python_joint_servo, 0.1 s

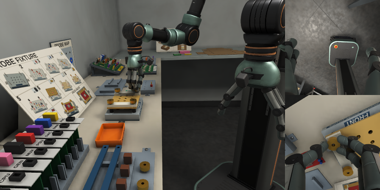R joints 9 11 92 11 -101 -25, 469 -305 83, 0 0 -100, 90 43 0, 14, tips 0 -16 144, 12 16 146, -12 14 145. L joints 13 -9 93 -10 -106 89, 484 182 114, 0 0 -100, 0 -100 0, 126, tips 0 75 145, 12 -74 147, -12 -74 147. Torso joints 880. Base. Camera 941 367 348, -56 -75 -35, -79 61 -5
right.servo_j([0.164, 0.197, 1.609, 0.198, -1.769, -0.438])
right.gripper.move(0.014)
right.move_thumb(0.000, -0.016, 0.144)
right.move_index(0.012, 0.016, 0.146)
right.move_middle(-0.012, 0.014, 0.145)
left.servo_j([0.229, -0.164, 1.631, -0.167, -1.858, 1.561])
left.gripper.move(0.126)
left.move_thumb(0.000, 0.075, 0.145)
left.move_index(0.012, -0.074, 0.147)
left.move_middle(-0.012, -0.074, 0.147)
torso.move(0.880)
base.move(0.000, 0.000, 0.000)

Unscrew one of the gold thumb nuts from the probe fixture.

right.servo_j([0.166, 0.198, 1.609, 0.200, -1.772, -0.944])
right.gripper.move(0.000)
right.move_thumb(0.000, 0.006, 0.132)
right.move_index(0.012, -0.003, 0.138)
right.move_middle(-0.012, -0.003, 0.138)
left.servo_j([0.228, -0.164, 1.632, -0.166, -1.859, 1.560])
